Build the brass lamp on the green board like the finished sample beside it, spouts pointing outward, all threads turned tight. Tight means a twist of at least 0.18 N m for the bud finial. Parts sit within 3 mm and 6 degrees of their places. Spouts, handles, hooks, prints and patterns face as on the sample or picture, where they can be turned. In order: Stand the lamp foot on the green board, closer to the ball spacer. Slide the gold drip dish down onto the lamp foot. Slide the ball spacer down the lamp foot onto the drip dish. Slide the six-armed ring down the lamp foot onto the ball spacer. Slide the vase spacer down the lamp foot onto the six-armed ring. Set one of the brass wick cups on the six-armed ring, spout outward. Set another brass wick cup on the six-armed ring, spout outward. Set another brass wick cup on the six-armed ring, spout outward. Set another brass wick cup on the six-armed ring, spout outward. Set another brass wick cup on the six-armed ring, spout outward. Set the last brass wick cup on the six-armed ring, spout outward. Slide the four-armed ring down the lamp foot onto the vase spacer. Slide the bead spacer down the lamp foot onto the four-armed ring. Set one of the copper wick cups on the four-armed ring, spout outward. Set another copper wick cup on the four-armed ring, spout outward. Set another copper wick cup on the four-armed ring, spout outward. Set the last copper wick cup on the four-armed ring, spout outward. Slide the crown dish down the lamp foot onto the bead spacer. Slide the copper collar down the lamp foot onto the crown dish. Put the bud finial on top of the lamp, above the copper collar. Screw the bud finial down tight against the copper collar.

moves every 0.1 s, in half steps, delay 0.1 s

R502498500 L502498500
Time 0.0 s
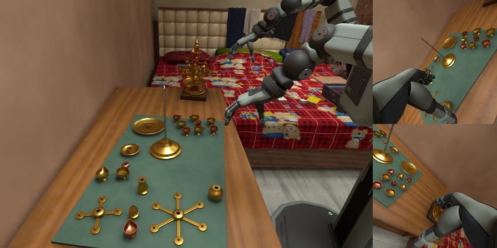C530 R563564510500600500404499526081t513490603i518589604m503590605r489590602e650500526 L543581393500600500596499474080t513510603i518411604m503411605r489410602e607521334

B503501502
B510503508
B521506516
R496502500 B532509524
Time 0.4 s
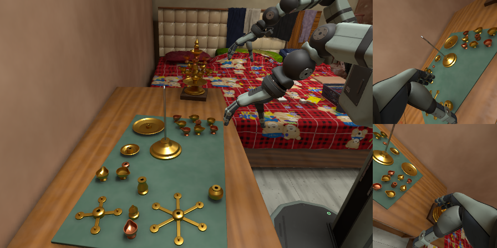C530 R558563507499600500403499524081t513490603i518589604m503590605r489590602e643500525 L541581391500600500597500476080t513510603i518411604m503411605r489410602e605521333

B540512531
B547514536
B550515539
R504498498 B552515540
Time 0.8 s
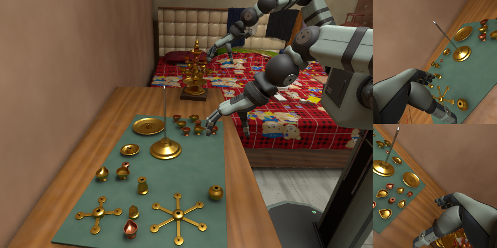C530 R533564496500600500401500516081t513490603i518589604m503590605r489590602e622500522 L527581378501600500599499484080t513510603i518411604m503411605r489410602e598521328

B552516540
B549515538
B544514535
B538511530
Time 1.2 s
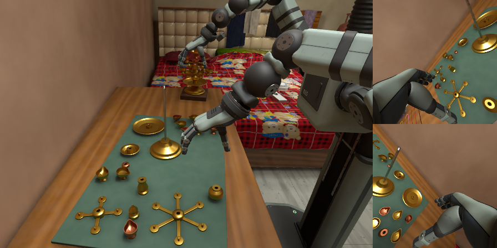C530 R501565475500600500400500503081t513490603i518589604m503590605r489590602e583500512 L510582358501600500600499497080t513510603i518411604m503411605r489410602e586521315

B530508523
B520505515
B509503507
hold
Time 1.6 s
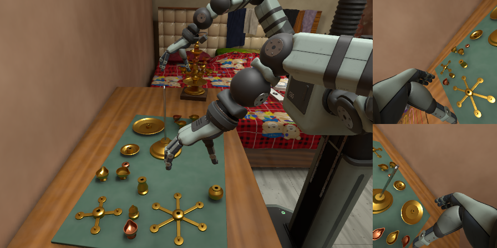C530 R489564466500600500400500498081t513490603i518589604m503590605r489590602e569499507 L504582349501600500600499502080t513510603i518411604m503411605r489410602e583521311

hold
L504498503
hold
hold
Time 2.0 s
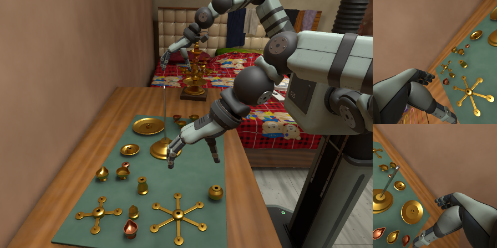C530 R491564467499600500400499498081t513490603i518589604m503590605r489590602e569500507 L505581350500600500600500502080t513510603i518411604m503411605r489410602e583521311

hold
hold
hold
R504502503 L504500501
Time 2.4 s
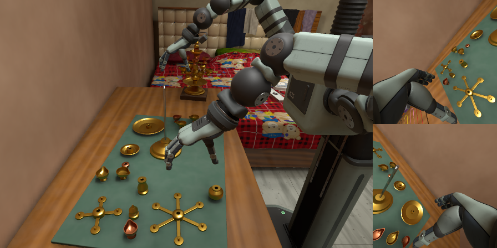C530 R490564466500600500400500498081t513490603i518589604m503590605r489590602e569500507 L505581350501600500600499502080t513510603i518411604m503411605r489410602e583521311

R502514502e496516497 L502514500e496514501
R500532500e496534497 L500532502e496532501
R500544500e496544497 L500544502e496542501
R502546500e496546499 L502546500e498544502
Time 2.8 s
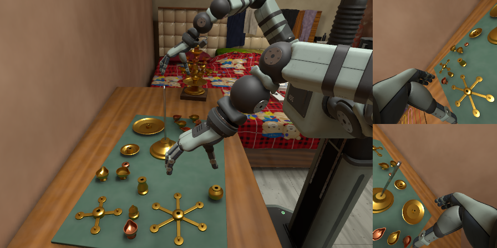C530 R490570466500600500400500498081t513490603i518589604m503590605r489590602e569505507 L505588350501600500600499502080t513510603i518411604m503411605r489410602e582527311

R504542503e498544500 L504542501e498542502
R504532503e500540498 L504530501e500536502
Le497520504
hold
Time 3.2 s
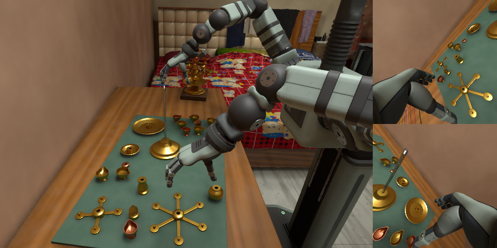C530 R490577467500600500400500498081t513490603i518589604m503590605r489590602e569513507 L505594349501600500600499502080t513510603i518411604m503411605r489410602e583534311

L502498502
hold
hold
R502500500 E498501
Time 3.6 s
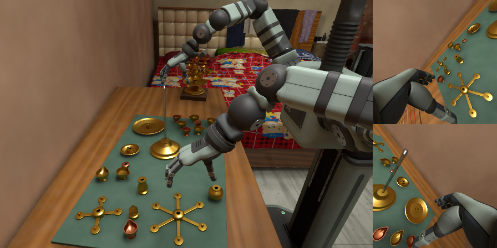C530 R490577467500600500400500498081t513490603i518589604m503590605r489590602e569512507 L505594350501600500600499502080t513510603i518411604m503411605r489410602e582534311

E482507
E455517
E429526
E420530
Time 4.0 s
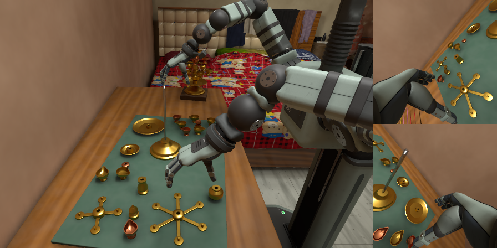C530 R490577466500600500400500498081t513490603i518589604m503590605r489590602e569512507 L505594350501600500600499502080t513510603i518411604m503411605r489410602e582534311

E434525
hold
hold
hold
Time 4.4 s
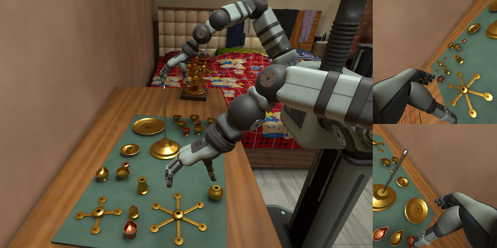C530 R490577466500600500400500498081t513490603i518589604m503590605r489590602e569512507 L505594350501600500600499502080t513510603i518411604m503411605r489410602e582534311

hold
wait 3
Rm500499500
Ri498500500m500487500r500493501
Ri497500500m500460488r500468497
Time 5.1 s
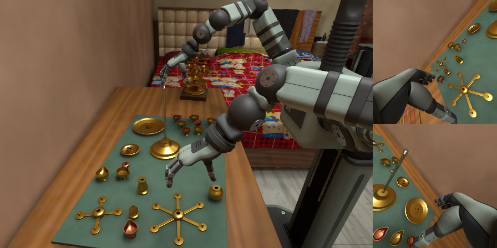C530 R490577466500600500400500498081t513490603i517589604m503587605r489589602e569512507 L505594350501600500600499502080t513510603i518411604m503411605r489410602e582534311

Ri496500500m501453471r501447476
Rm502462460r502453458
Ri498500500m502483467r502474460
Rm501495483r501493476
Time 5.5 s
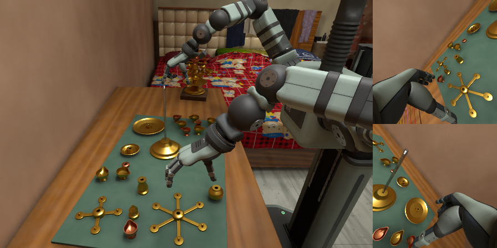C530 R490577466500600500400500498061t513490603i514589604m505538569r491534567e569512507 L505594350501600500600499502080t513510603i518411604m503411605r489410602e582534311

hold
Rm500499498r500500495
hold
Rr500501497 Li501500500r500507501
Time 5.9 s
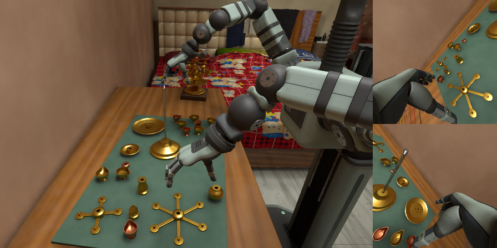C530 R490577466500600500400500498061t513489603i513589604m505536562r492533557e569512507 L505594350501600500600499502080t513510603i518411604m503411605r489410602e582534311

Lm501500500r500532497
Li502500500m502500500r501553476
Lr502548460
Lr502526457
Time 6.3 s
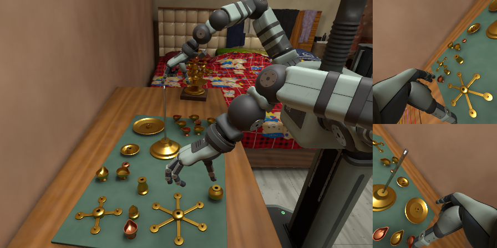C530 R490577466500600500400500498061t513489603i513589604m505536562r492534555e569512507 L505594350501600500600499502080t513510603i519411604m505411605r491460583e582534311

hold
hold
hold
R499508494496498501500t500503501i500497501 L509502502504502501500t500497501i500506501m500503500r500500499
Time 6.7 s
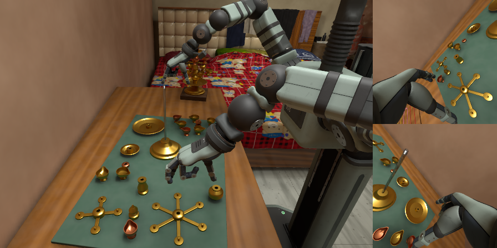C530 R490577466500600500400500498061t513489603i513589604m505536562r492534555e569512507 L505594350501600500600499502080t513511603i520411604m505411605r492466556e582534311

R495520483492494500500t500507501i500494501 L516506507510506500500t500493501i500510501m500507500
R490534469484490499500t500510501i500490501 L524512509518508500500t500490501i500512501m500510500
R483546456477488498500t500511501i500489501 L533518512526512499500t500489500i500506500m500511500
R479558447475486497500t500511500i500489500 L540522515530514498500t500493500i500504500m500506500
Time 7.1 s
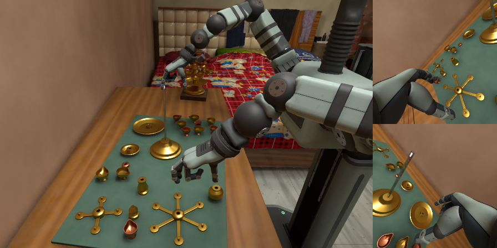C530 R488584460501599490400500492046t513499605i513579605m505536562r492534555e564517509 L509597352501599513600499496067t513501605i520423606m505420605r492466556e588542305

R476564444473484497500t500504500i500495500 L542524518532516498500t500496500i500504500m500505500
R476568442471482496500t500504500i500496500 L541532520534518497500t500497500i500501500m500501500
R476566442471482496500t500502500 L539540523534518495500t500489500i500504500m500505500r500500498
R478566443473484495500t500509500i500492500m500500499r500500499 L536552527532516496500t500498500i500501500m500502500r500500499
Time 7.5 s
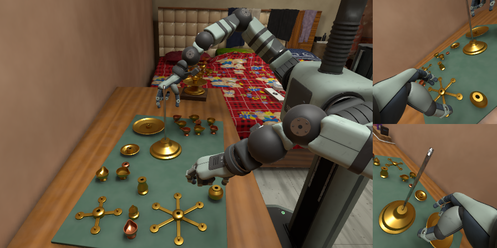C530 R482598447507595470402500479037t513505605i513572605m505536562r492534555e554528510 L518604357506593536599500484057t513495604i520425605m505424605r492466556e596558298

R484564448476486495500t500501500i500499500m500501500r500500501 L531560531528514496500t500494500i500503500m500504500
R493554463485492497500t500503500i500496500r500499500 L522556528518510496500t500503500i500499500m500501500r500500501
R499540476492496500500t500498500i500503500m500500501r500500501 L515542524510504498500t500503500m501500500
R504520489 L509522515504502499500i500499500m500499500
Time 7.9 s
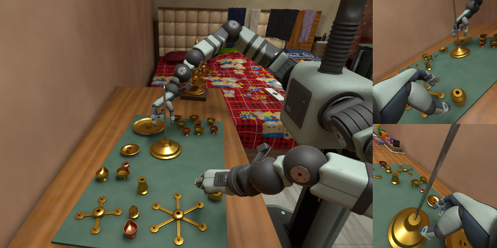C530 R480609437512591460404500472032t513508605i513569606m505537562r492533556e546538508 L522615363512587548597500476053t513493605i520427605m505427605r492466555e599567297

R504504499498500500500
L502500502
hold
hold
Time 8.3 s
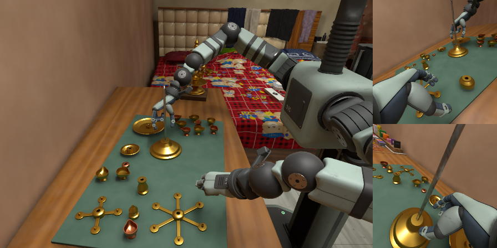C530 R480610437512591459404500472034t513507605i513571605m505537563r492534556e546538508 L523616363512587549597500476056t513495605i520426605m505426605r492466556e599567297

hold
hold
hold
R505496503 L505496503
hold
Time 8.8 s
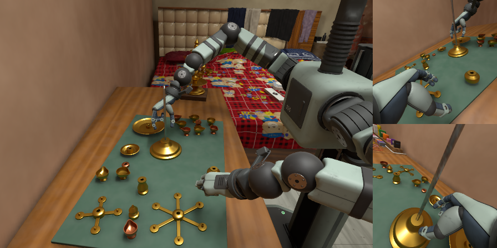C530 R480610437512591459404500472034t513507605i513571605m505537563r492534556e546538508 L523616363512587549597500476056t513495605i520426605m505426605r492466556e599567297

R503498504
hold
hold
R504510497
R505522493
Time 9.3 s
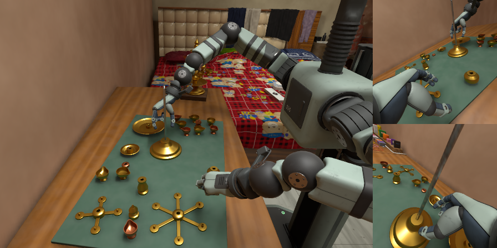C530 R480610437512591459404500472034t513507605i513571605m505537563r492534556e546539508 L523616363512587549597500476056t513495605i520426605m505426605r492466556e599567297

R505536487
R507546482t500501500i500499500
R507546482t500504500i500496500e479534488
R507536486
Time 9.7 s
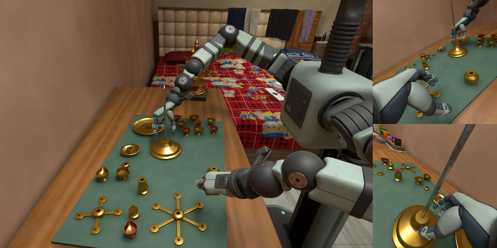C530 R481618434512591460404500472034t513507605i513571605m505537563r492534556e543543506 L523616363512587549597500476056t513495605i520426605m505426605r492466556e599567297

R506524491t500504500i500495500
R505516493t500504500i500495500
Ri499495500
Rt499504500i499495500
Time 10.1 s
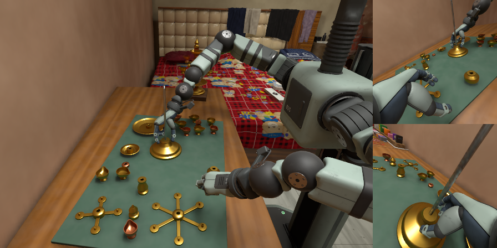C530 R482623432512591459404500472026t513512605i513565606m505537563r492534556e541546505 L523616363512587549597500476056t513495605i520426605m505426605r492466556e599567297

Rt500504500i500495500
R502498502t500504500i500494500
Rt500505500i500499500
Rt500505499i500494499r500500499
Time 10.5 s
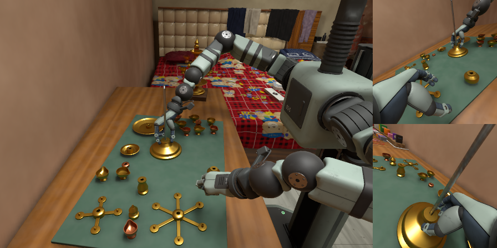C530 R482623432512591459404500472019t513517605i512560605m505536562r492534555e541546505 L523616363512587549597500476056t513495605i520426605m505426605r492466556e599567297

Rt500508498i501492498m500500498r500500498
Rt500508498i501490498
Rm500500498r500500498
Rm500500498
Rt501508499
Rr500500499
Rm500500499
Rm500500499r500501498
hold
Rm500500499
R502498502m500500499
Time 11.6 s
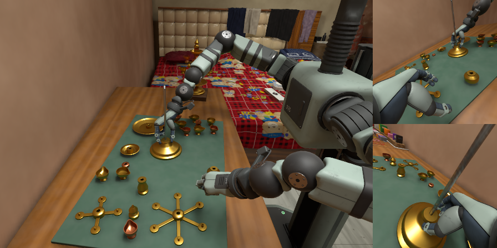C530 R482623432512591459404500472018t513517604i513559605m505537558r492535551e541546505 L523616363512587549597500476056t513495605i520426605m505426605r492466556e599567297

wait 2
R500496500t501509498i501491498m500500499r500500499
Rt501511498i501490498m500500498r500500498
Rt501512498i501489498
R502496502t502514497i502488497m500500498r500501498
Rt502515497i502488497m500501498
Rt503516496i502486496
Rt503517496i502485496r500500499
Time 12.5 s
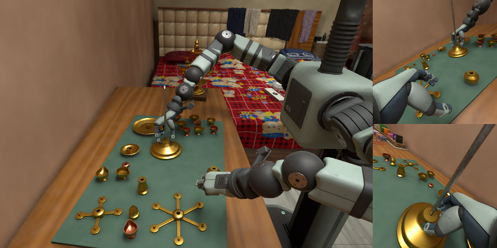C530 R482623432511591459404500472018t512517604i513558605m505537555r492536549e541546505 L523616363512587549597500476056t513495605i520426605m505426605r492466556e599567297

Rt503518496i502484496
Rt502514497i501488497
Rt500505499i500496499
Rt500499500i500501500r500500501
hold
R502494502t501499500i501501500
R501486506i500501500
